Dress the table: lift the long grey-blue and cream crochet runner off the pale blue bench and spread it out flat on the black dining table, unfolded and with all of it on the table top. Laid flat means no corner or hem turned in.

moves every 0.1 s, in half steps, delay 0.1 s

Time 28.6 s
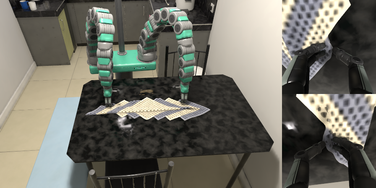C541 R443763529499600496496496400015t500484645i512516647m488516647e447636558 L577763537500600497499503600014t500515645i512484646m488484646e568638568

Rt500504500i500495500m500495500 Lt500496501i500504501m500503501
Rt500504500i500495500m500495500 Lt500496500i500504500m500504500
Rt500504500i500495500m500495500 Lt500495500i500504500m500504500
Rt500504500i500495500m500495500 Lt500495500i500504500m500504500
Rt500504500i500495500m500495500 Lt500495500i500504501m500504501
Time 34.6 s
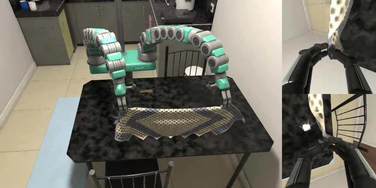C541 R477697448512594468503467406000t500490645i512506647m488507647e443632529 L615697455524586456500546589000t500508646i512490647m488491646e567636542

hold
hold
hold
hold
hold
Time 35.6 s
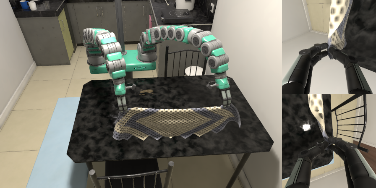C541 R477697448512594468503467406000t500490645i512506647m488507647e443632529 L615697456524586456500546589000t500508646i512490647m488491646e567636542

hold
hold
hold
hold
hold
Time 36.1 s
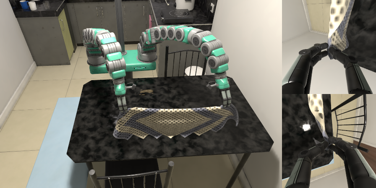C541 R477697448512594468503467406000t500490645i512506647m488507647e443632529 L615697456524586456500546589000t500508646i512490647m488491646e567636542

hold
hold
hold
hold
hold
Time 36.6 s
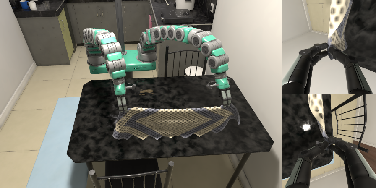C541 R477697448512594468503467406000t500490645i512506647m488507647e443632529 L615697456524586456500546589000t500508646i512490647m488491646e567636542

hold
hold
hold
hold
hold
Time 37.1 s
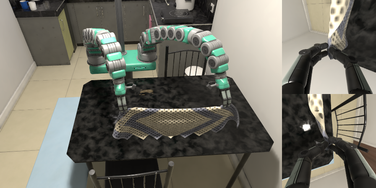C541 R477697448512594468503467406000t500490645i512506647m488507647e443632529 L615697456524586456500546589000t500508646i512490647m488491646e567636542

hold
hold
hold
R500506509504500503500 L501506511504500503500
R500514522509500505500 L500512524509500505500
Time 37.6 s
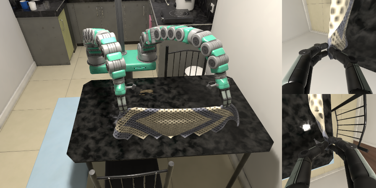C541 R477697448512594468503467406000t500490645i512506647m488507647e444633529 L615697456523587456500545589000t500508646i512490647m488491646e567636542

R499526540516500506500 L500524542517500507500
R498536556523500507500 L498536556522500509500
R500550569527500509500 L498552570527500514500
R500560575527500509500 L498562579532500516500
R500572580525500510500 L501574581532500516500
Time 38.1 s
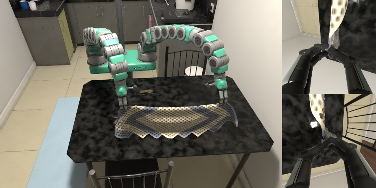C541 R477707462506599484505484401000t500490645i512506647m488507647e447633531 L614707470515595472497529596000t500508646i512490647m488491646e571637544

R498576579521500508500 L499580580529500515500
R498574579516500506500 L498580579527500514500
R498574579511500504500 L499578580521500512500
R497576581506500504500 L501576581516500510500
R498570583 L499574582512500507500
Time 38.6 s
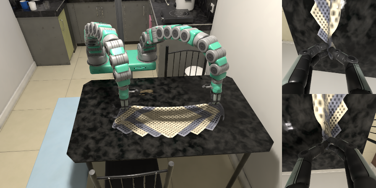C541 R476728484500600499505499400000t500490645i512505646m488507647e454633540 L613728492504600493495507600000t500508646i512490647m488491646e578640548

R496562580 L497564577511500504500
R496554575 L498552574508500503500
R498542570 L498542570
R497538568 L498538565
R498534561 L498534561
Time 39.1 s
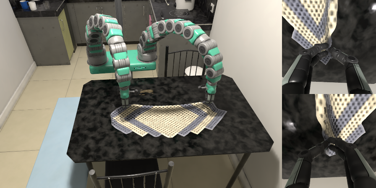C541 R475743504500600499505499400000t500490645i512505646m488507647e460632552 L612743512501600499495501600000t500507646i512491647m488491646e582640558

R498530552 L498530552501500502500
R498530538 L498530537
R501534520 L500534518
R500538496 L502538495
R500538482 L500540482
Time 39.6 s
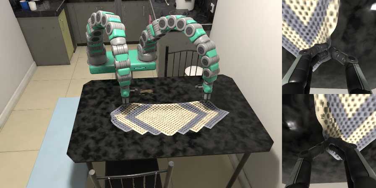C541 R474752514500600499505499400000t500490645i512505646m488507647e463636555 L612752522500600500495500600000t500507646i512491647m488491646e585643562

R499534480 L499534480
R499532489 L501528488
R499524507 L500522509
R500514527 L499516529
R499506545 L500508547
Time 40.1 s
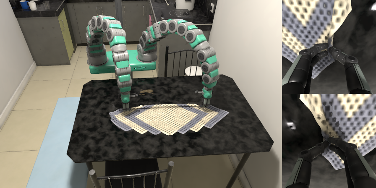C541 R474760513500600500505500400000t500490645i512505646m488507647e464641552 L612760520500600500495500600000t500507646i512491647m488491646e586647560

R497504559 L498502556
R498502565 L497500563
R498500565 L499498563
R498498556 L497500559
R499498549 L499498549
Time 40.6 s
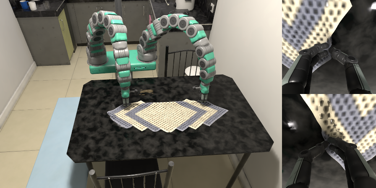C541 R473761528500600499505499400000t500490645i512505646m488507647e466637562 L611760536500600499495501600000t500507646i512491647m488491646e589642572

R498500537503500501500 L499500534
R500500522e508498516 L501500521
L501500511
R501500502
hold
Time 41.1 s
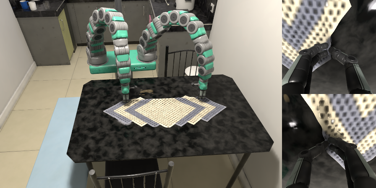C541 R473761535500600500505500400000t500490645i512505646m488507647e467636566 L610760543500600500495500600000t500507646i512491647m488491646e590641576

hold
R500486496 L500486496
R500468491 L499468489
R501448484 L501450484
R499436480 L501438479
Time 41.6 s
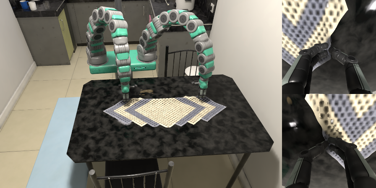C541 R473754533500600500505500400000t500490645i512505646m488507647e466632568 L611754541500600499495501600000t500507646i512491647m488491646e588637577

R500432478 L500432478
R499434480 L500432478
R501440479 L499438480
R502450481 L500450478502500499500
R500482482 L500484482
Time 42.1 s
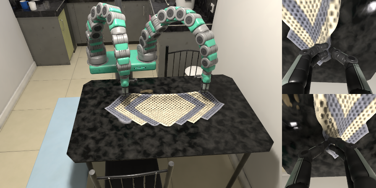C541 R474738528500600500505500400000t500491645i512505646m488506647e463623571 L611738535500600500495500600000t500507646i512491647m488491646e584628576

R499516485 L500518487
R499538485 L501538484
R500544482 L501544479
R501546475 L501546475
R501544469 L501544471
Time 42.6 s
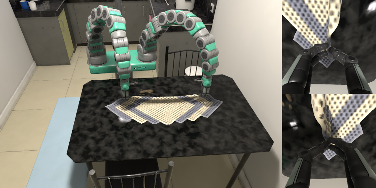C541 R474746523499600500505500400000t500490645i512505646m488506647e464629564 L611746530500600501495499600000t500507646i512491647m488491646e585635570

R501542466 L501542466
R503540465 L501542466
R501542466 L500544467
R501542469 L499542470
R499536479 L500534478
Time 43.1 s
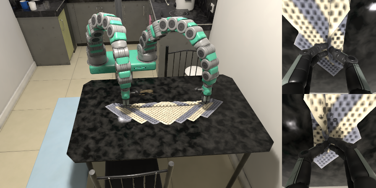C541 R474757514499600500505500400000t500490645i512505646m488506647e464639553 L611758521499600501495499600000t500507646i512491647m488491646e586646560

R498530492 L500528491
R501518511 L501518511
R500508529 L500508529
R497502541 L499502540
R496502548 L496502548
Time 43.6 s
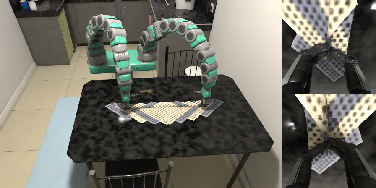C541 R474762518500600500505500400000t500491645i512504646m488506647e465641554 L611762525500600500495500600000t500507646i512491647m488491646e587647562

R499502549 L498500552
R498502552 L500500551
R497500550 L498502552
R499500549 L499502549
R498502552 L497502550
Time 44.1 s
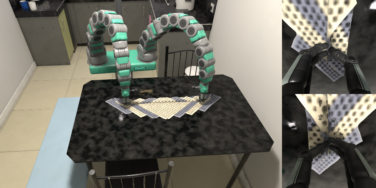C541 R473761531500600499505499400000t500491645i512504646m488507647e466637563 L611762538500600500495500600000t500507646i512491647m488491646e589643572

R499502549 L499500549
R500502538 L501498539
R499502529 L500502529
L499502516
R500500504
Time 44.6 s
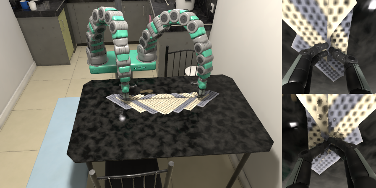C541 R473762540500600500505500400000t500491645i512504646m488507647e467635569 L610761547500600500495500600000t500507646i512491647m488491646e590640579

L500502500
hold
hold
R502496499500498500500 L501496502
R503490501 L500490504
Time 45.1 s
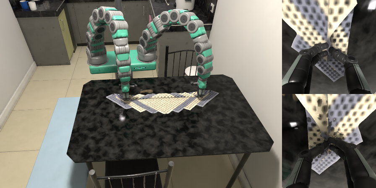C541 R473761541500600500505500400000t500491645i512504646m488507647e467635569 L610761547500600501495499600000t500507646i512491647m488491646e590640579

R502484504 L499486507
R501482511 L500484513
R500488522 L500488524
R499496534 L499494536
R498500543 L498498543
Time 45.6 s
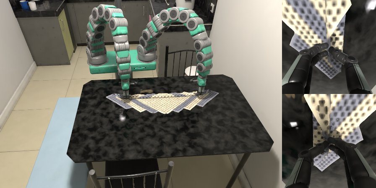C541 R473758545500600500506500400000t500491645i512504646m488506647e466632573 L610758553500600500495500600000t500507646i512491647m488491646e590637584

R498502547 L499500545
R498502547 L497502546
R499502545 L500504547
R499506545 L499506545
R497510546503500501500t500515493 L497508546
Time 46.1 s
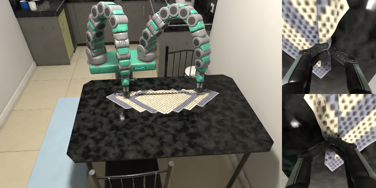C541 R472759558500600499506499400000t500491645i512504646m488506647e467630581 L609759565500600500495500600000t500507646i512491647m488491646e591635592

R497510546 L497510546
R498508543503500501500 L499508545
R498506543504500503500 L500504542
R498504543504500505500 L499502540
R499502534504500505500 L499502534
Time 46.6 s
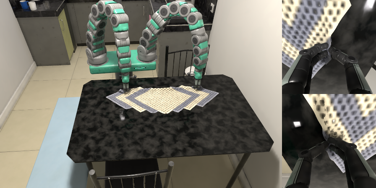C541 R471761569498600502506502400000t500491645i512505646m488506647e468631587 L609761577500600500495500600000t500507646i512491647m488491646e592635600

R500502522504500505500 L499502525
R499500512 L499502512
hold
hold
hold
Ri500490495m500488494 Lt500484492i500512495
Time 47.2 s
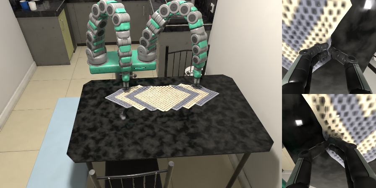C541 R471761573496600504506504400000t500491645i512505646m488506647e470631589 L608761580500600501495499600000t500507646i512491647m488491646e593635602

Rt500507496i500497498m500495497 Lt500492495i500506497m500505497
Rt500494499i500510500m500508499 Lt500507499i500493499m500493500
Rt500484501i500519501m500517500 Lt500518500i500485500m500485501
Rt500482501i500520501m500518500 Lt500519500i500484500m500484500
Rt500488501i500513501 Lm500489500
Ri500506500m500506500 Lt500505500i500495500m500496500
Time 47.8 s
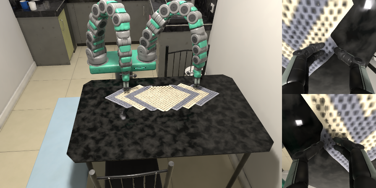C541 R471761572496600504506504400032t500474646i512524647m488524646e470631589 L608761580500600501495499600032t500525645i512476646m488476646e593635602

Li500499500
hold
hold
R500494500499500498500t500499500i500501500m500501500 L501492502t500501500i500499500m500499500
R501484502 L501482502498500501500
R501470502496500497500 L500468500
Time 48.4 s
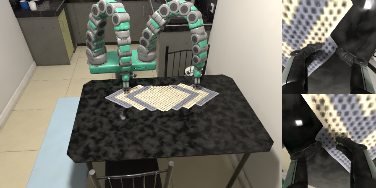C541 R471760573497600503506503400036t500473646i512526647m488526646e469630590 L608759580500600500495500600035t500527646i512474646m488474647e592633604

R501458497496500497500 L499458498m500499500
R500452487496500497500e484466532 L499452485
R499454474498500496500e487470519 L501452469
R500464453499500498500e488480494 L498462445500500500500
R503474432 L497474424
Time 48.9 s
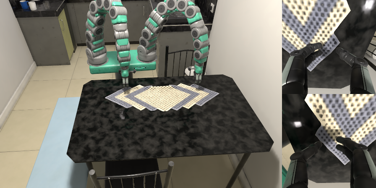C541 R471748567500600500506500400037t500472646i512526647m488526646e464622595 L608748574500600500495500600036t500527646i512474646m488474647e588626604

R502484412500500500500 L498484403
R504490398 L498492394
R503496394 L498496388
R504496396 L497496391
R502496406 L498494399
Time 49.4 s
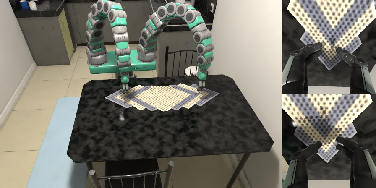C541 R473745541500600501506501400037t500472646i512526647m488526646e465624577 L608745546499600500495500600036t500527646i512474646m488474647e586629583

R500498422 L499498414
R503498441 L500498440
R501498464497502499500 L499498461
R500500482 L499500480
hold
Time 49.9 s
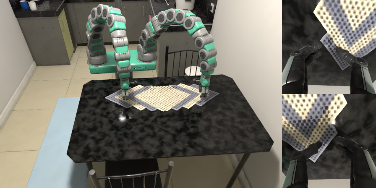C541 R473744527500600500505500400037t500472646i512526647m488526646e464627568 L608744531500600500495500600037t500527646i512474646m488474647e583633572

R500500500
hold
hold
hold
R500506500t500506500i500494500m500495500 L500506500t500494500i500505500m500506500
R502514499t500512500i500488500m500489500 L500512500t500489500i500511500m500512500
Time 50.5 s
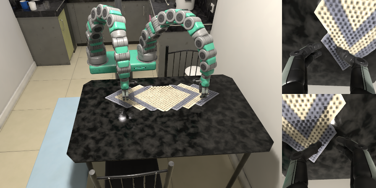C541 R473745527500600500505500400035t500473646i512525647m488525646e464627568 L608745531500600500495500600034t500526646i512474646m488474647e583633572

R502524499t500512500i500487500m500488500 L502522499t500488500i500512500m500512500
R501530497i500492500m500489500 L502530499t500490500i500511500m500511500
R501534497t500505498i500496498m500497499 L500536500t500496499i500503499m500504499
R501536497t500502500i500497500m500499500 L500538500t500498500i500502500m500502500
R501536497t500502499i500498499m500499499 L503538501t500498499i500502499m500502499
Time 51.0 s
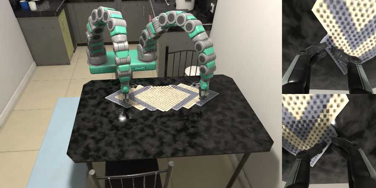C541 R474753527500600500505500400010t500486645i512513646m488514646e465633564 L608753531500600500495500600010t500514645i512486646m488487646e585638569

R499536498t500507498i500494499m500494499 L502536499t500493497i500506498m500506498
R500534500t500501500i500498500m500499500 L502532499t500501500i500500501m500501500
R500530500t500501500i500499500m500499500 L501528497t500496499i500502499m500503499
R502524499t500506498i500495498m500496498 L500524500t500502502i500499501m500499501
R500520500t500500501i500499500m500500501 L500522500t500499500i500502500m500502500
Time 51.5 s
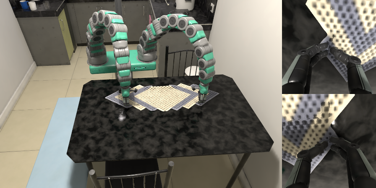C541 R474761527500600500505500400002t500490644i512509646m488510645e466638560 L609761531500600500495500600003t500510644i512489646m488491646e587644567

R500514500t500504499i500496499m500496499 L500516500t500494497i500506498m500506498
R500510500t500496502i500503502m500502502 L500510500t500501501i500500501m500499501
Rt500496502i500504502 Lt500503502
Rt500495502i500505502 Lt500505503m500495502
Rt500495502i500506502m500503502 Lt500504502i500496502m500495502
